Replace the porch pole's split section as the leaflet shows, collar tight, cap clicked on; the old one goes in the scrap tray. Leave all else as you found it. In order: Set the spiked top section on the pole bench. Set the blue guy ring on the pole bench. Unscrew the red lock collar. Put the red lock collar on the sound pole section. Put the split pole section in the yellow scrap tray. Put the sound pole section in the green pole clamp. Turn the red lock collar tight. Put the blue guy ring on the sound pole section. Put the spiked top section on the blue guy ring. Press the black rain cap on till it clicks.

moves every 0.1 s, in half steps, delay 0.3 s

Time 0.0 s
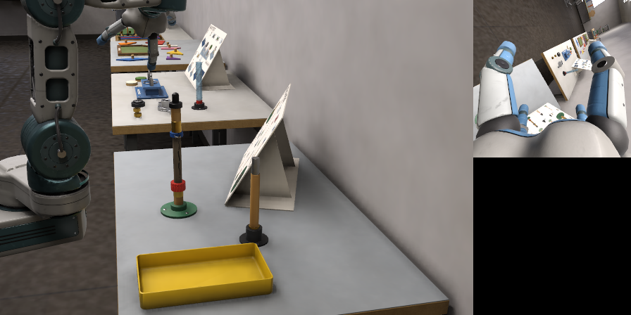C520 R442538589466543584586479546161t500407658i593500658m500593658r407500658e422513492

hold
B495500497
B482500489
B468501481
B462501477
B466501481
B480500490
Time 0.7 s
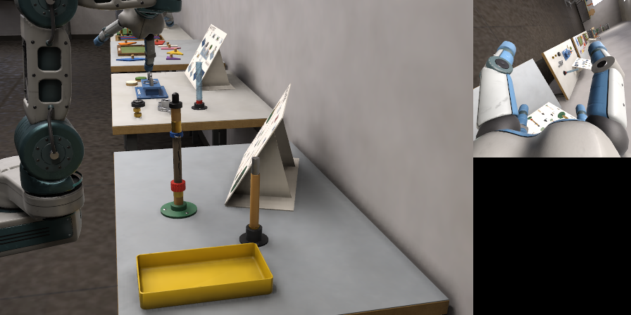C520 R437538584469543584588480543161t500407658i593500658m500593658r407500658e415513488

hold
hold
hold
hold
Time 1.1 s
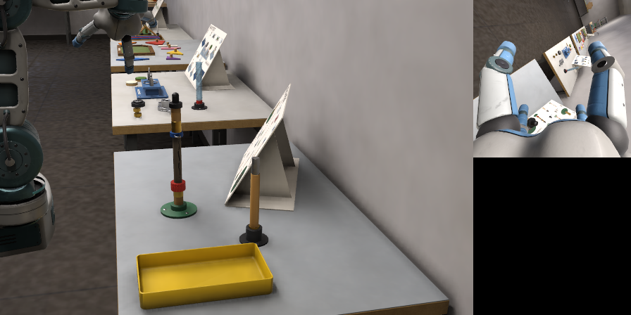C520 R431538577472543586589479540161t500407658i593500658m500593658r407500658e405513482

hold
hold
hold
R500500500500500497500t500501500i499500500m500499500r501500500
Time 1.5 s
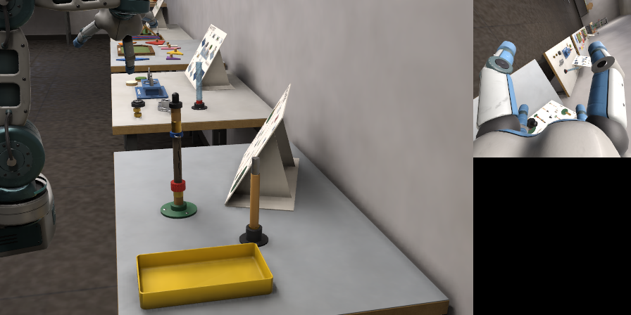C520 R431538577472543586589479540161t500407658i593500658m500593658r407500658e405513482

R510506501493500481500t500512500i488500500m500488500r512500500
R520514502485500463500
R527520502480498447500t500511499i489500499m500489499r511500499
R530522502476498439500t500511499i490500499m500490499r510500499
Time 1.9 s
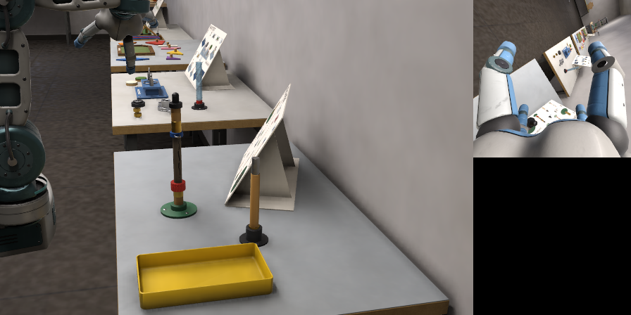C520 R432539577474546585588475540160t500411658i590500658m500590658r410500658e405513482

R531524501475496441500t500512500i489500500m500489500r511500500
R531524501472494444500t500513500i488500500m500488500r512500500
R531526501471492448500t500513500i488500500m500488500r512500500
R530524499470492452500t500512500i488500500m500488500r512500500
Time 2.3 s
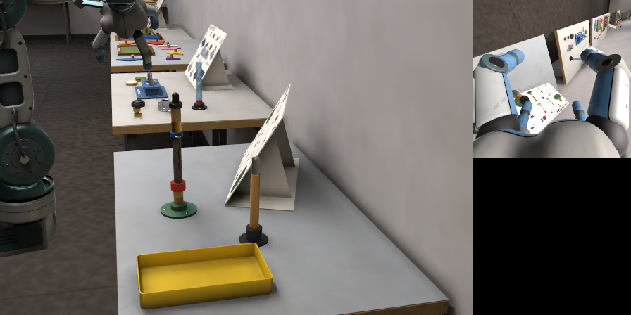C520 R439544577495565575571449549129t500427657i575500657m500575657r425500657e400512480

R528526498470490455500t500512500i488500500m500488500r512500500
R530530499467488458500t500512500i488500500m500488500r512500500
R530534499466486463500t500512500i488500500m500488500r512500500
R530536499462484467500t500512500i488500500m500488500r512500500e547494528
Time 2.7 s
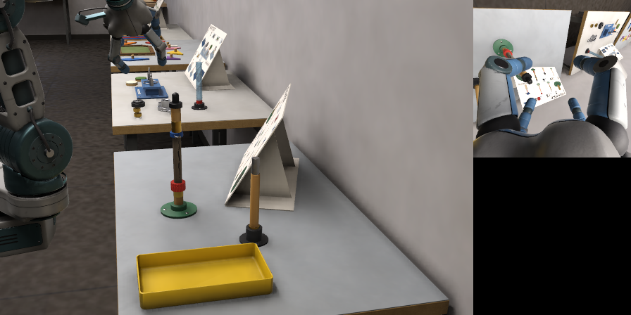C520 R446550577515578561547440565098t500443657i561500658m500561658r439500658e400514478

R530540499460482473500t500511500i488500500m500488500r512500500
R530544502460482479500t500505500i488500500m500488500r512500500
R536556508462482485500t500504500i495500500m500495500r505500500
R537564509464484492500i495500500m500495500r505500500
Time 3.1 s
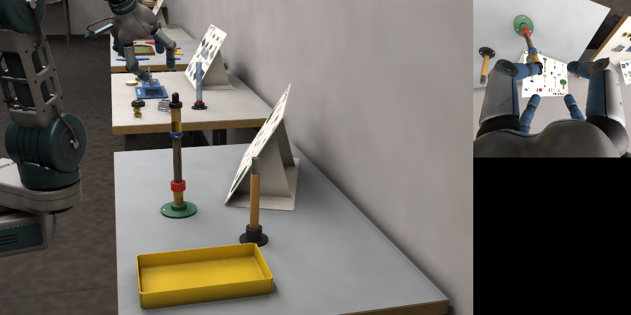C520 R452557576528586542524451584069t500459657i546500658m500546658r454500658e409513483

R533558508473488498500t500507499i492500498m500492498r508500498
R522542508483492501500t500501500i499500500m500499500r501500500
R510524504t500499500i499500500m500499500r501500500
Ri501500501m500501501r499500501
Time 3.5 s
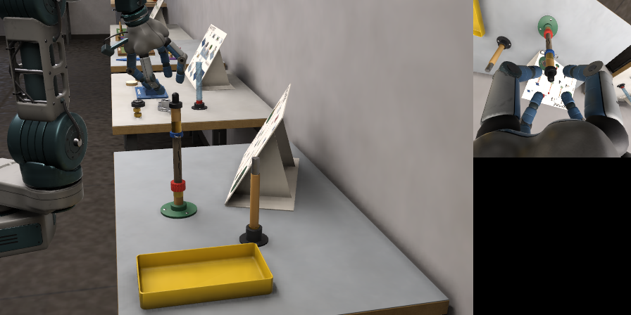C520 R459569578529593524511472595055t500464657i538500657m500538657r462500657e413512497

R501502498
hold
hold
hold
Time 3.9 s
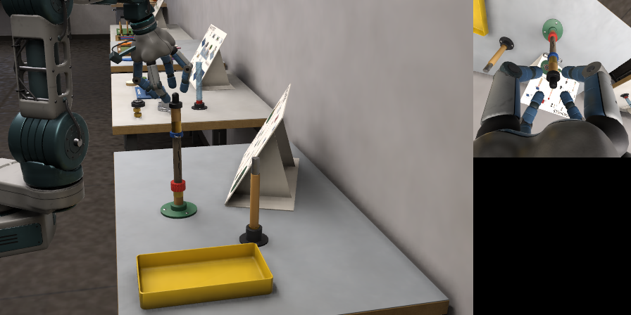C520 R461572578528594522510475596056t500463657i537500658m500537658r463500658e414512499

R505514504497500503500i499500499m500499499r501500499
R509528508495500506500t500503499i494500498m500494498r506500498
R516544512493500508500t500503500i498500500m500498500r502500500
R519552514495500509500t500502499i496500499m500496499r504500499
R516552512495500509500t500503501i499500501m500499501r501500501
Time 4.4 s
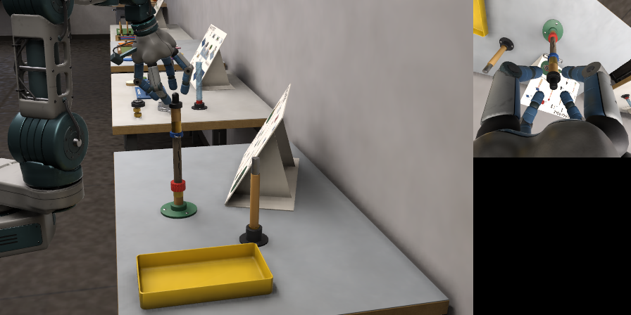C520 R462575579526594520510477597053t500463657i535500657m500535657r465500657e415513502

R512544508t500502500i496500499m500496499r504500499
R506532505497500503500t500501501i500500501m500500501r500500501
R503524500t500502499i496500499m500496499r504500499
R500516500t500504500i497500501m500497501r503500501
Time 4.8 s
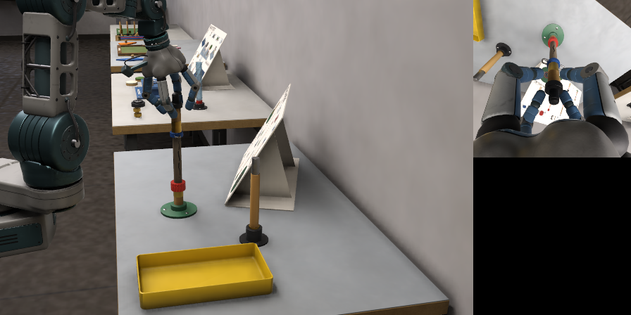C520 R465586581521596516511481598046t500467657i532500657m500532657r468500657e418514508

Rt500511500i489500500m500489500r511500500
Rt500510501i490500501m500490501r510500501
Rt500511500i488500500m500488500r512500500
Rt500512500i501500500m500489500r511500500
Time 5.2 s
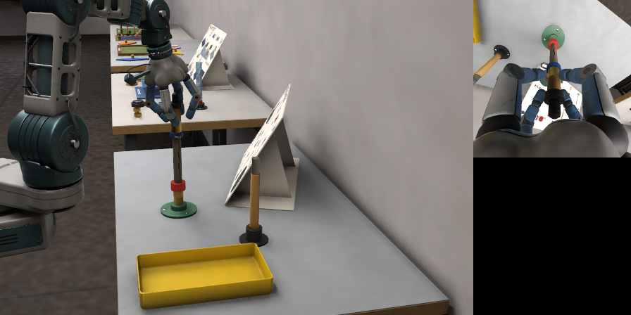C520 R465590581520597515512482598036t500472657i527500657m500528657r472500657e419514509

Rt500502498i495500496m500496497r503500497
R503502500t500504495i487500493m500490493r507500494
R502502501t500505494i484500492m500487491r508500493
R502498501t500504498i489500496m500491495r505500497
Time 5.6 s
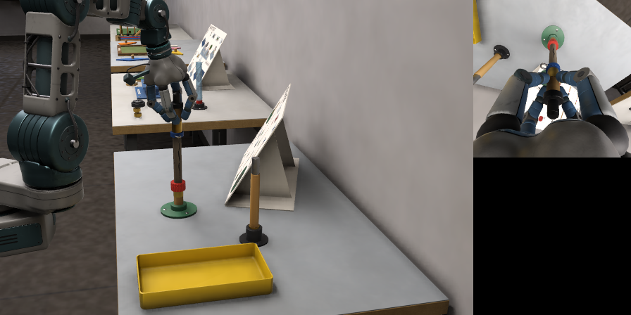C520 R465589581520597515512482598021t500481659i524500658m500521659r482500658e418514509

R500486500t500505498i488500495m500491495r506500497
R500474500i486500494m500489494r508500496
R502460501t500507497i485500493m501487493r509500495
R503454500m501487494
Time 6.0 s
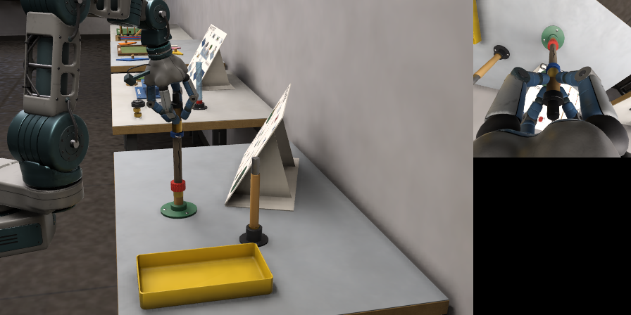C520 R465589581520597515512483598021t500480656i522500657m500520657r482500656e419514509

R503460500m501488494r509500496
R500472500m501488494
R499484502t500503499i489500496m501492497r504500499
Rt500504498i489500495m501491496r505500498
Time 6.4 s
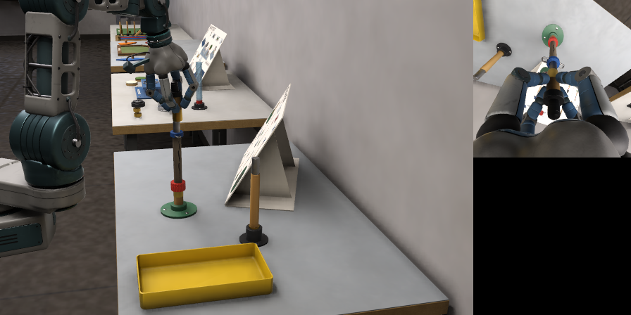C520 R465581581520597515512482598020t500481656i522500657m500520656r483500655e418513508

Rt500505498i487500495m501490495r506500497
Rt500506497i486500493m501488494r508500496
Rt500507497i485500493m501487494r509500496
R496500510500498500500m501487494
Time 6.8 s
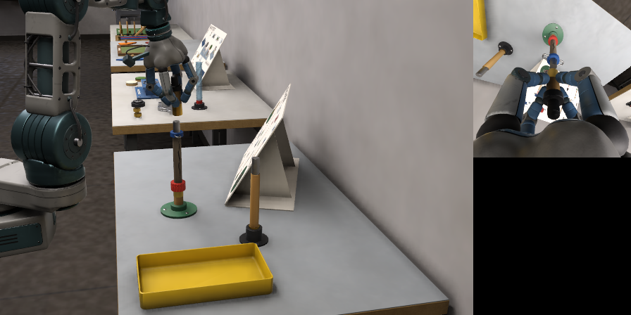C520 R465579581520597515512482598020t500480656i522500657m500520657r482500656e418513509

R488504526500494500500m501487494
R478508550500490500500m502487493
R469512571499486502500m502487493r508500496
R462514586499482502500m502487493
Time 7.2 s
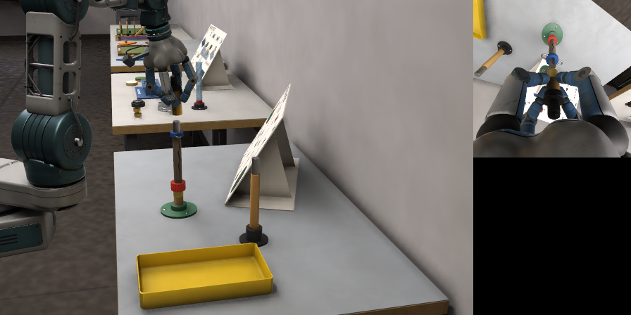C520 R464579584520597516510482598020t500481656i522500657m500520656r482500655e418514510

R457516595499480502500m502488494
R455514596499480502500m502488494
R457514598499478502500m502488494
R457516598500478500500m502488494
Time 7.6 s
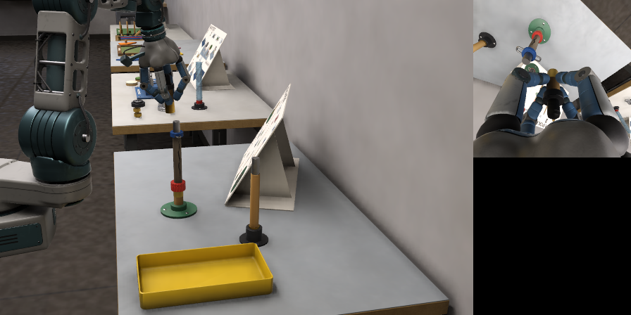C520 R456582601517597517498484599020t500481656i522500657m500519656r483500655e420515523

R455516596500478500500m502488494e498524578
R455520596500480500500i484500493m502487494e497532582
R457526595502480501500m502487494
R461540590502480501500m502487494r507500497
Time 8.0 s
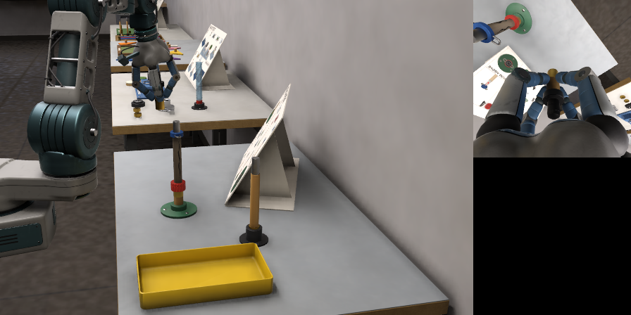C520 R447585622513598518482485597020t500481656i522500657m500519656r483500655e421519541

R464556580502482501500m502487494
R470572567502486501500i484500492m502487493
R476586551503490500500m503487493
R487598533503492500500m503487493
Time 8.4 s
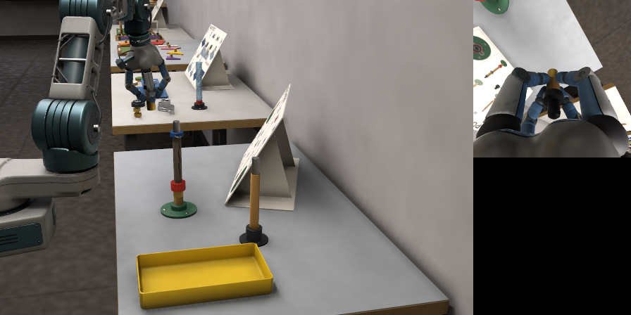C520 R438594641510598519469485594020t500481656i522500657m500519656r482500656e420526558

R493604517m503487494
R498608506m503487494
R500608500m503487494
R500604497m503487494e505542518
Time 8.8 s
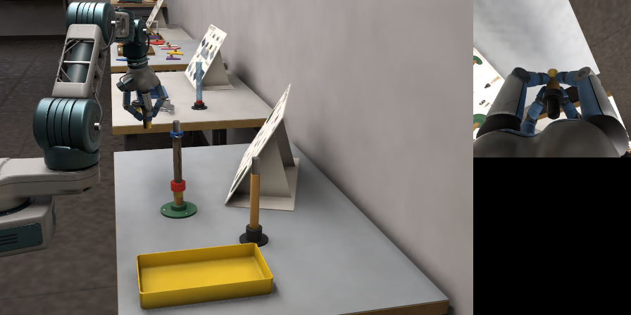C520 R435614649509598519463485592020t500481656i522500657m500519656r482500656e420533567

R503596497m503487493
R503580497m503487493
R503558497m503487493
R500538497m503487493
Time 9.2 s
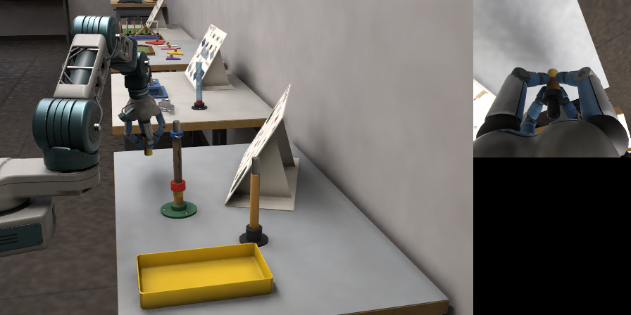C520 R434636650509598520463485592020t500481656i522500657m500519656r482500656e421542572

R501526496m503487493r506500497
R501516498m503487493
Rm503487493
Rm503487494
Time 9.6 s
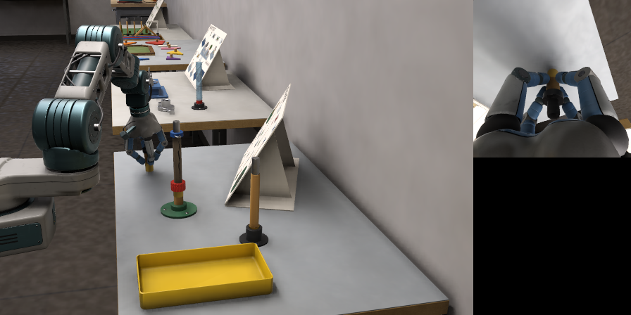C520 R434646650509598520463484592020t500481656i522500657m500519656r482500656e421546574

Rm503487494
Rm503487494
Rt500505497i488500494m502490495r505500498
Rt500502499i496500498m501497498r502500499
Rt500499500i501500500m500501500r499500500
